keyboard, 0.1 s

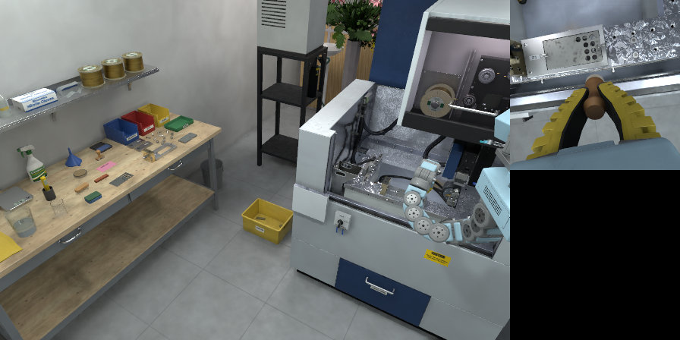R 931 1224 1595, 19 92 34, 89 -2 -45, 9. Base. Camera 1429, 0 56 83, 100 0 0

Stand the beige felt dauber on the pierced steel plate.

> d2 f4 w21 x5
